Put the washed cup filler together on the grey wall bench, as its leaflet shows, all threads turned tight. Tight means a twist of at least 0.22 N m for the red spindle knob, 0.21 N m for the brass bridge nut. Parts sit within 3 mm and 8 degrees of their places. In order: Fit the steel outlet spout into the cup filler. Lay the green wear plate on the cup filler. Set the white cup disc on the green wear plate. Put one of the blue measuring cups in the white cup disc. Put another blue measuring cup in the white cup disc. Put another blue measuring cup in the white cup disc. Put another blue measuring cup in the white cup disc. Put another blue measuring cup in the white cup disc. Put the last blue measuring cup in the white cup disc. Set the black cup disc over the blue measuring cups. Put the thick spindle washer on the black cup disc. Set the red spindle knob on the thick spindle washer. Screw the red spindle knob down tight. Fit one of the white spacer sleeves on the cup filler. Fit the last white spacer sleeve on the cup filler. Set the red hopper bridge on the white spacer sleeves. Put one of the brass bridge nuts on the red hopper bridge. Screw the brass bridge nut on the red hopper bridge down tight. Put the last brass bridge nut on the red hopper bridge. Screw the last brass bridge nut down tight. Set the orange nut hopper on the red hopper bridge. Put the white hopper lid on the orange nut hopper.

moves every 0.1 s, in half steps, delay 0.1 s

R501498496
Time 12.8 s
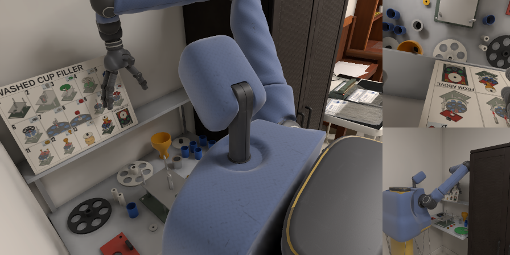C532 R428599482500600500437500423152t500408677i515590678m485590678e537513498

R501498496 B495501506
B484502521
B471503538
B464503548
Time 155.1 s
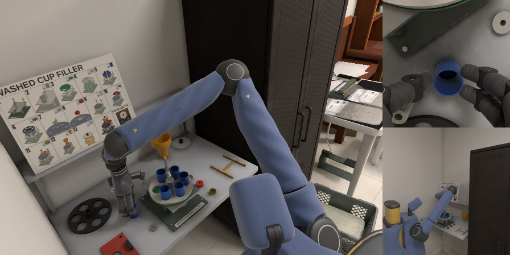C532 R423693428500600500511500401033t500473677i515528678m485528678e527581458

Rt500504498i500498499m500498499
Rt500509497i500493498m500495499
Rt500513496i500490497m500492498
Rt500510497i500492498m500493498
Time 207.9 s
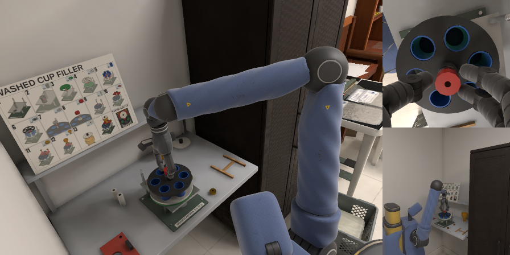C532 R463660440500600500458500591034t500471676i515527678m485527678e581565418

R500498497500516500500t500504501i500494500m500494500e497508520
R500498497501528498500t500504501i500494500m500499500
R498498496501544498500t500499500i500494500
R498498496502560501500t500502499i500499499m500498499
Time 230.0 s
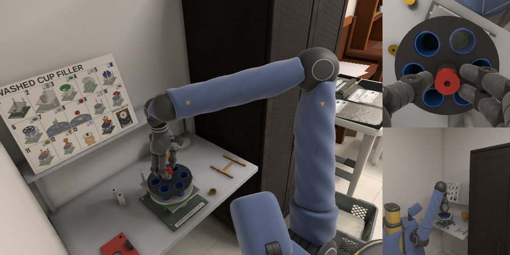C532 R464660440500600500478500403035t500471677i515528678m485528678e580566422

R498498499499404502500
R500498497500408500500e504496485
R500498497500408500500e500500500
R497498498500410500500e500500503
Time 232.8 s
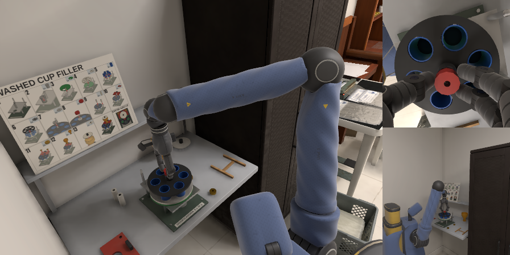C532 R463660440500600500467500594026t500474677i515523678m485524679e580567424

R500498497500558500500i500495500m500499499
R498498496501578498500i500495500
R497498498501592498500t500504499i500498499m500495499
R498498499500600500500t500511496i500494497m500490497
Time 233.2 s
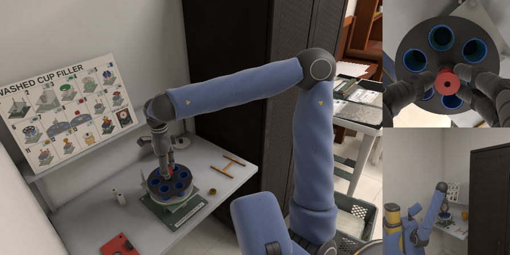C532 R463660440500600500517500599025t500473677i515519678m485524678e579570432

R501498498500600500500t500516494i500490495m500485495
R502498497500602500500t500516494i500489495m500485495
R501496496501600498500i500489496
R501496496501600498500e490516530
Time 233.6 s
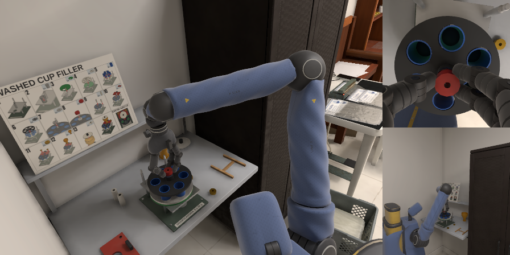C532 R463661440500600500580501560021t500476676i515517677m485522678e577574441

R501496496500600500500
R501496496500598500500
R501496496501596498500e491514526
R499496494501594498500
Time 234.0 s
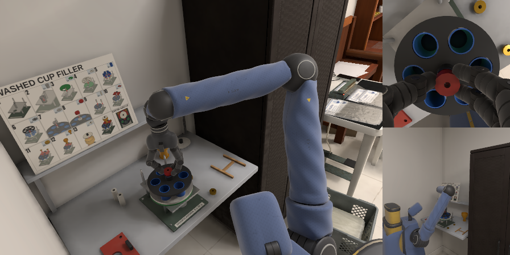C532 R463661441500600499599500489021t500476676i515517677m485522678e575578448

R499496494502596501500e492516524
R499496494502596501500
R499496494500596500500e493512520
R499496494500586500500e504494491
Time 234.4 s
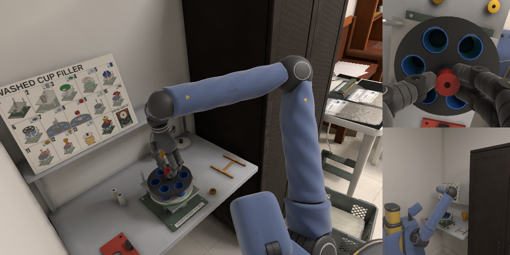C532 R464661441500600500566500425021t500476676i515517677m485522678e574581452

R499496494500576500500e514476461
R498496496500572500500e517468448
R498496496500570500500e513478462
R498496496502570501500
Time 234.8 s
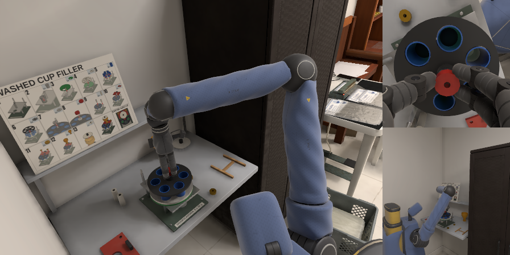C532 R464661441500600500513500401021t500476676i515517677m485522678e577576444

R498496496502570501500e500506510
R496496495502570501500e503496492
R496496495500570500500e502494491
R498496496500570500500
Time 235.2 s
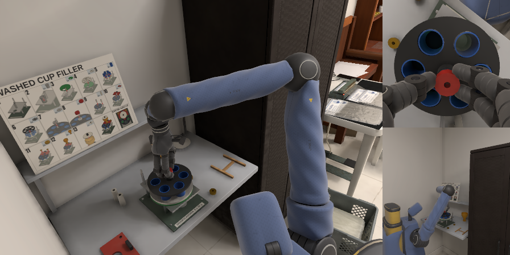C532 R464661440500600500460500408021t500476676i515517677m485521678e577576443

R497496498502570501500e498504506
R497496498502570501500e503496490
R497496498500570500500
R497496498500572500500e494504511
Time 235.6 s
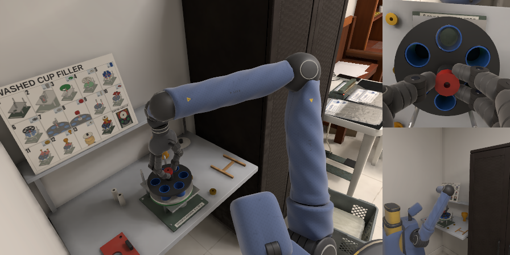C532 R464661440500600500419500442021t500476676i515517677m485521678e577576444

R497496498500570500500e502494491
R497496498503570500500e503494490
R498496499503572500500
R498496499500570500500e499502504
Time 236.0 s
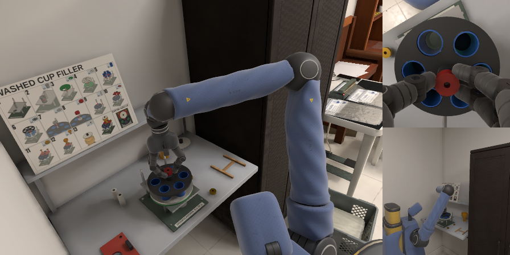C532 R464661440500600500400500492021t500476676i515517677m485521678e576576445

R498496499500570500500e506494489
R498496499502570501500
R498496499502570501500i500491496e496508515
R498496499500568500500
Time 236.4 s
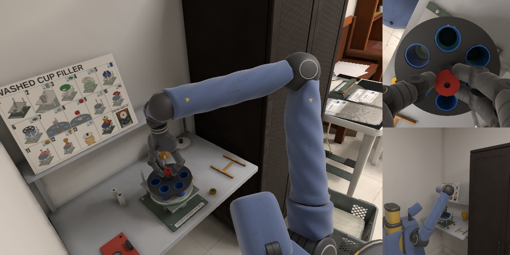C532 R464661439500600500410500544021t500476676i515517677m485522678e576577445

R500496497500560500500
R498496499500538500500
Re500500497
R500498497500498500500e502502501
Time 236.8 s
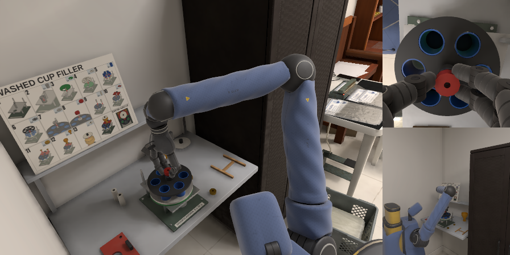C532 R463661439500600500431500572021t500476676i515517677m485522678e575578448

Re500504507
R500498497500498500500
hold
hold
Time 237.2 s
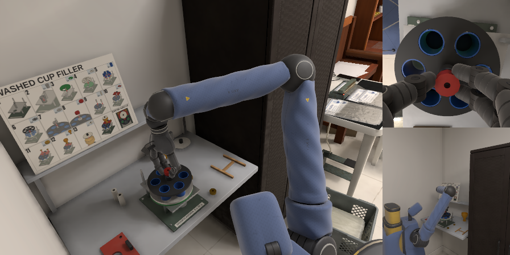C532 R463661439500600500429500571021t500476676i515517677m485522678e575578448

R500498497500500500500t500512496i500494498m500489496e505496494
R500498497500498500500t500504499i500498500m500496499e507492488
R500496497500496500500t500499500i500501500m500501500
R501498498500490500500t500498500i500502500m500502500
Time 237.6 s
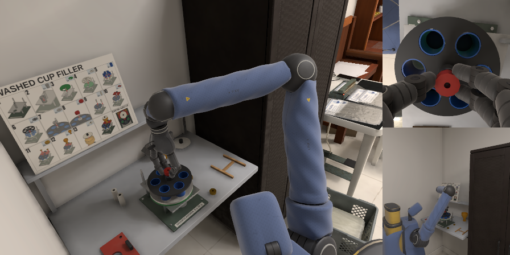C532 R463661439500600500428500570022t500475676i515518678m485523678e576577446

R501498498500476500500t500497500i500503500m500503500
R501498498500460500500t500497500i500504500m500503500
R501496498501440498500m500503500e507488478
R501496498503426500500t500500499
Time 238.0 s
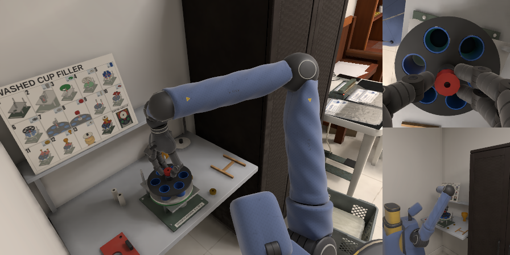C532 R464661440500600499414500551029t500472676i515521677m485526678e577575443

R501496496502422501500t500501500i500504500e510486473
R501498498500420500500i500504500
R501498498500418500500t500499501i500504501
R500498500500424500500
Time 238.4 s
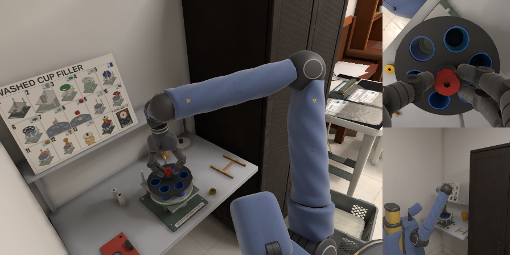C532 R464661440500600500400500493031t500472676i515525678m485527678e579573438

R500496500500454500500t500499500i500502500
R500496497500484500500
Ri500501500
hold
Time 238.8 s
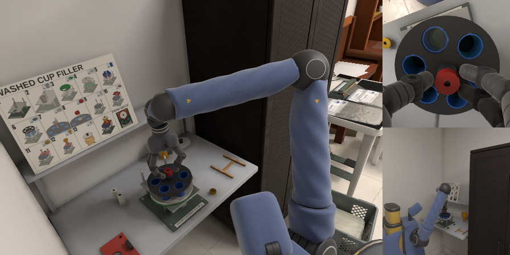C532 R464661440500600500407500464034t500471677i515527678m485527678e579572436

Rt500504500i500496500m500495500
Rt500505500i500495500
Ri500495500m500495500
Rt500505500i500495500m500499500
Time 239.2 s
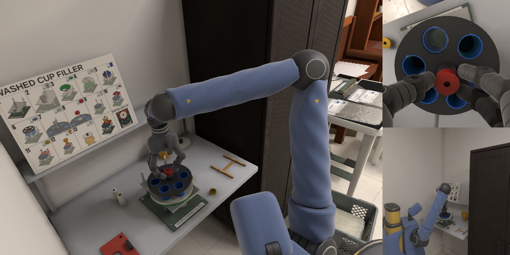C532 R464661440500600500407500464027t500475677i515523678m485524679e579572436

Rt500499500i500495500
Rt500499500i500495500
Rt500502499i500499500m500498499
Rt500509497i500496498m500494498
Rt500515496i500492497m500489497
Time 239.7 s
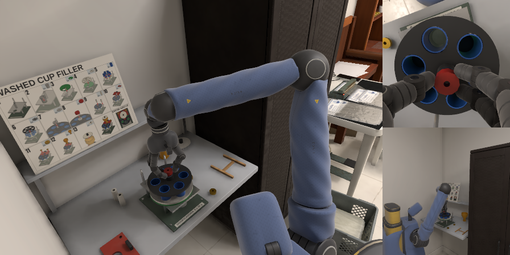C532 R464661440500600500406500465023t500476676i515520678m485523678e579572436

Rt500513496m500490497
Ri500492497
Rt500512496m500490497
hold
Ri500491497m500489497
Rt500513495
R500498497500506500500t500514495
R500498497500530500500m500489496
R498498496500552500500i500491497m500488496
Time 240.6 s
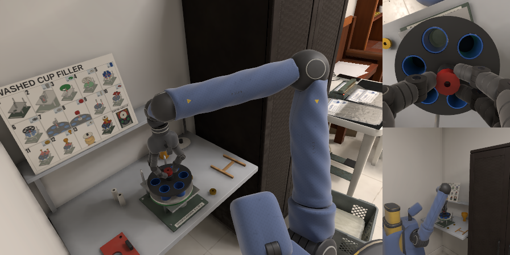C532 R464661440500600500405500469022t500477676i515519678m485523678e579573438

R498498496500540500500t500516494i500490496m500487496
Ri500490496m500487496
hold
hold
